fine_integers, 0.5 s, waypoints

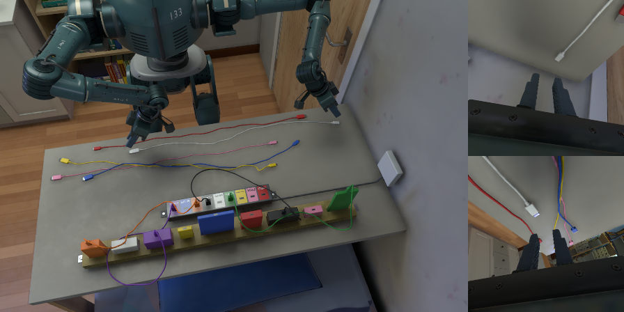R 347 -151 78, 8 -57 -82, 98 -11 17, 23. L 356 552 92, 16 56 -81, -98 2 -18, 23. Base. Camera 1072 66 1052, -52 10 -85, 18 98 0
34748,-15084,7779,19756,16690,-4452,2313,35645,55168,9166,-18456,17796,3941,2329,0,0,0

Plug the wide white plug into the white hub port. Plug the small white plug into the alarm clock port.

34158,-14541,4229,16728,18216,-6805,2313,34763,57409,4188,-15045,19425,6162,2329,1,3,1
